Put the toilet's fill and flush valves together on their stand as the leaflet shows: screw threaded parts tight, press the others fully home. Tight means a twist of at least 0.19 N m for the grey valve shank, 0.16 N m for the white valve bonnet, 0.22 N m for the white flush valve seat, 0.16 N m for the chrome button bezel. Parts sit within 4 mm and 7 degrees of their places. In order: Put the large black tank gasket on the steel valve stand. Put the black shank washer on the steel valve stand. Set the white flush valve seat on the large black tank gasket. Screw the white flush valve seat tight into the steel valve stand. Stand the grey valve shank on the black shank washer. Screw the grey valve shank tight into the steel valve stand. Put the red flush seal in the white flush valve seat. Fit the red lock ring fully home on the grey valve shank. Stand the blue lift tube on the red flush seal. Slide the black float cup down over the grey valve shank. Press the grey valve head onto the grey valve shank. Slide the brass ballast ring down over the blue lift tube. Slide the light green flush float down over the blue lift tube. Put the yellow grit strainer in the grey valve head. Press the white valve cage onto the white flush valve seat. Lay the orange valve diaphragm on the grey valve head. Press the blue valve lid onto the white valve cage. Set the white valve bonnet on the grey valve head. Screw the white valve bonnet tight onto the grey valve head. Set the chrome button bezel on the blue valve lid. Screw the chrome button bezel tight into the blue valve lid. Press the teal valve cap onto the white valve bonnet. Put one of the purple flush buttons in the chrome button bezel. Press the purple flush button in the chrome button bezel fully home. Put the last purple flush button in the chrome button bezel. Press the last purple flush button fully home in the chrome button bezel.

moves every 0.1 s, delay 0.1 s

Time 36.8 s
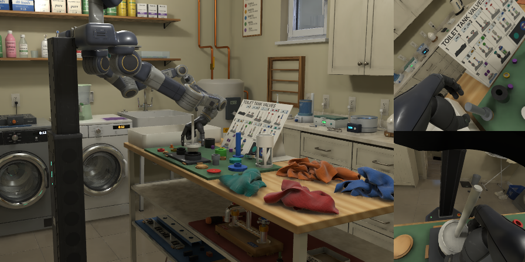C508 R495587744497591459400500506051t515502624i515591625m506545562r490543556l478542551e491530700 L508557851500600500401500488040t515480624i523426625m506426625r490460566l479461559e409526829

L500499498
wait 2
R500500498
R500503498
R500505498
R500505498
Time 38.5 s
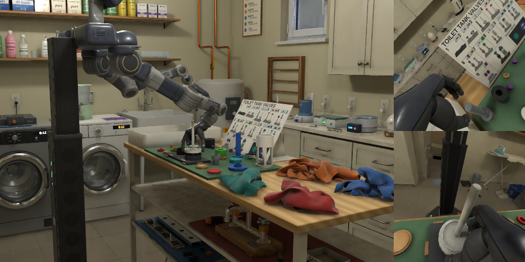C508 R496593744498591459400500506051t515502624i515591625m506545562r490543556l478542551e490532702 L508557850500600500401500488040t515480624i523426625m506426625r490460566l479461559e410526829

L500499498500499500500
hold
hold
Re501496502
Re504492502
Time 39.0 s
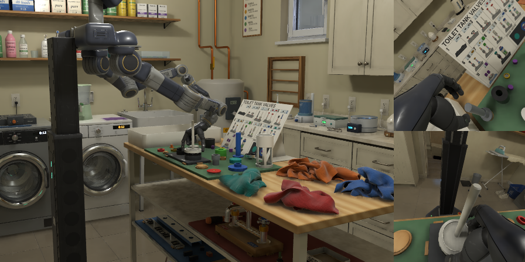C508 R496593744498591459400500505051t515502624i515591625m506545562r490543556l478542551e490532702 L508557850500600500401500488040t515480624i523426625m506426625r490460566l479461559e410526829

Re505489502
Re505488503 L499499499
Re505488503
Re505488503
hold
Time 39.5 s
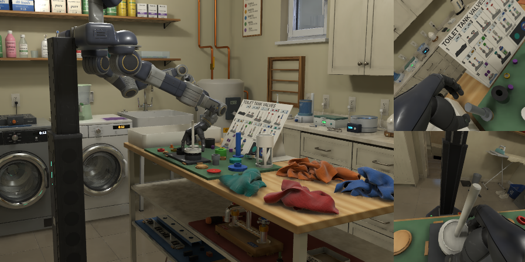C508 R496593744498591459400500505051t515502624i515591625m506545562r490543556l478542551e492526702 L508557850500600500401500488040t515480624i523426625m506426625r490460566l479461559e409526829

Re501494503
hold
hold
R501501498501523500500t501513501
R503501497500546500500
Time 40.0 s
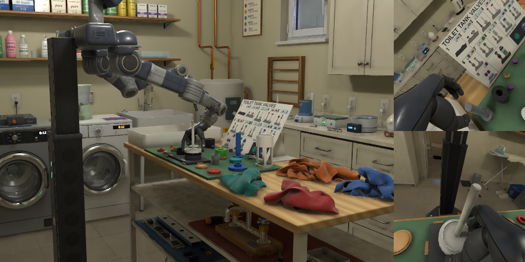C508 R496593744498591459400500505051t515502624i515591625m506545562r490543556l478542551e494523703 L508557851500600500401500488040t515480624i523426625m506426625r490460566l479461559e409526829

R504501495500556500500e510518434
R504502494501557500500e502520426 L500499497
R503502493501557500500e490524423
R501502493500557500500e478526425
R500502493500557500500e468525430
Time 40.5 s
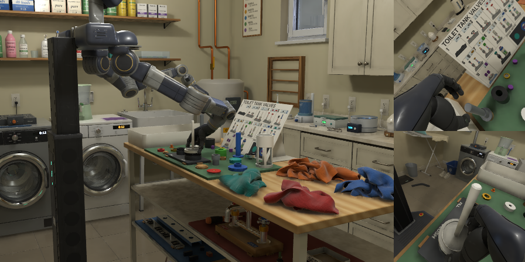C508 R497593744466591478447500585050t516503625i515592625m506545562r490543556l478542551e496533668 L508557850500600500401500488040t515480624i523426625m506426625r490460566l479461559e409526829

R499502493500556500500e462522438
R498502493500551500500e462517451
R498502494500546500500
R497502495501543500500
R496502496501540500500
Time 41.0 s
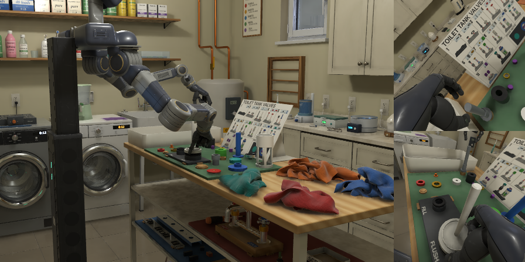C508 R497594743463592515540501592050t516504625i515592625m506545562r490543556l478542551e477543638 L508557850500600500401500488040t515480624i523426625m506426625r490460566l479461559e410526829

R495502497500538500500t498511500
R495503497499539500500
R495503497499540500500
R495502498499541500500
R497501499500530500500
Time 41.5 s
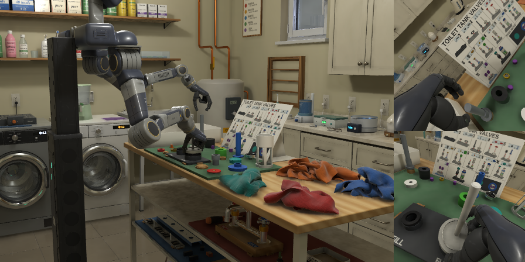C508 R496594742483591537591500542050t516504625i516593625m506545562r490543556l478542551e449561641 L508557850500600500401500488040t515480624i523426625m506426625r490460566l479461559e410526829

R499501499500513500500
hold
hold
R499499499t500511500i500486501
R499499499499498500500t500505500i500494500
